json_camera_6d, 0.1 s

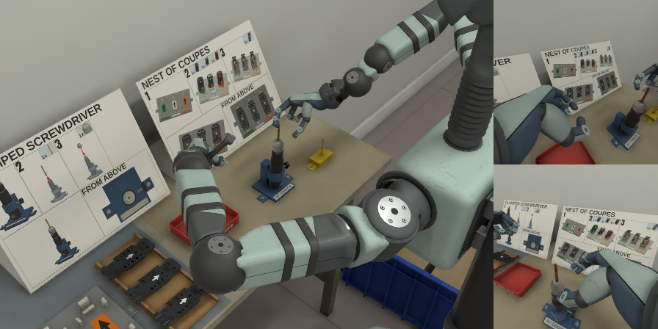R 97 -89 1454, -49 87 10, -74 -47 48, 46, tips 13 10 104, 20 69 105, 5 69 105, -8 34 55. L -62 -17 1345, 56 23 80, 61 54 -58, 7, tips 14 -25 91, 15 -54 92, 5 -36 62, -8 -34 56. Base. Camera 1114, 1 -73 -68
{"right": {"position": [0.097, -0.089, 1.454], "rotation": [-0.461, -0.163, -0.872, -0.742, -0.469, 0.480], "gripper": 0.046, "thumb": [0.013, 0.010, 0.104], "index": [0.020, 0.069, 0.105], "middle": [0.005, 0.069, 0.105], "ring": [-0.008, 0.034, 0.055]}, "left": {"position": [-0.062, -0.017, 1.345], "rotation": [0.562, -0.810, -0.166, 0.607, 0.540, -0.582], "gripper": 0.007, "thumb": [0.014, -0.025, 0.091], "index": [0.015, -0.054, 0.092], "middle": [0.005, -0.036, 0.062], "ring": [-0.008, -0.034, 0.056]}, "base": [0.000, 0.000, 0.000]}

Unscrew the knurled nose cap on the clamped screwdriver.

{"right": {"position": [0.095, -0.083, 1.455], "rotation": [-0.462, -0.162, -0.872, -0.741, -0.469, 0.480], "gripper": 0.039, "thumb": [0.013, 0.015, 0.104], "index": [0.020, 0.064, 0.105], "middle": [0.005, 0.065, 0.105], "ring": [-0.008, 0.034, 0.055]}, "left": {"position": [-0.063, -0.017, 1.345], "rotation": [0.561, -0.811, -0.166, 0.608, 0.540, -0.583], "gripper": 0.008, "thumb": [0.014, -0.025, 0.091], "index": [0.015, -0.053, 0.092], "middle": [0.005, -0.036, 0.063], "ring": [-0.008, -0.034, 0.056]}, "base": [0.000, 0.000, 0.000]}
